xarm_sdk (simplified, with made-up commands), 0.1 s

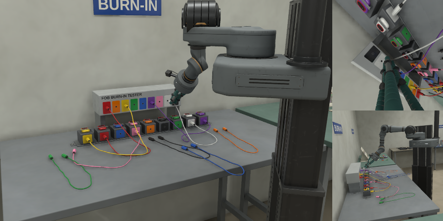R 385 -566 148, 45 -56 -69, -43 54 -72, 9. Base. Camera 113 973 526, 19 -95 -26, -98 -20 0
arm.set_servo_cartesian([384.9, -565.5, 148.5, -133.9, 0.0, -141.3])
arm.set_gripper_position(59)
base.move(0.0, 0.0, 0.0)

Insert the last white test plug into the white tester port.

arm.set_servo_cartesian([387.0, -568.5, 148.5, -133.9, 0.0, -141.3])
arm.set_gripper_position(0)
